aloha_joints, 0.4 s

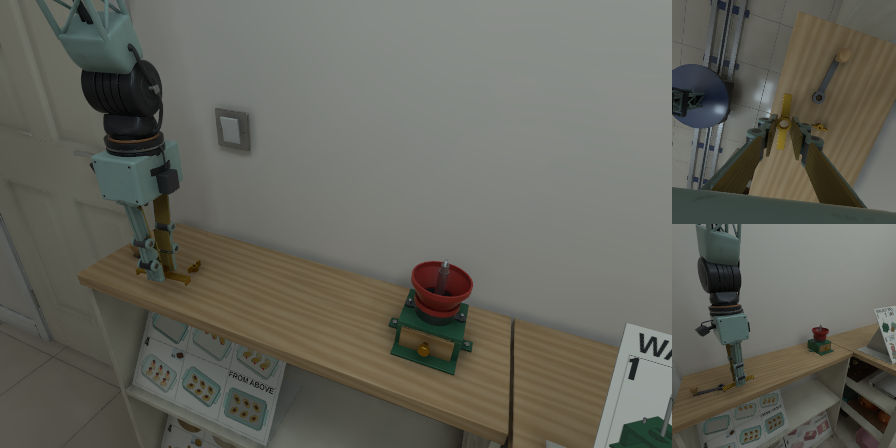R joints -17 34 122 1 23 -82, 639 188 932, 0 1 -100, 99 14 1, 27. Torso joints 144. Camera 176 -356 1395, 82 31 -49, 38 -92 5
[-0.297, 0.600, 2.127, 0.010, 0.409, -1.426, 0.15, 0.144]

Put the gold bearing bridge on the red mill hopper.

[-0.130, 0.551, 2.103, 0.006, 0.490, -1.558, 0.08, 0.144]
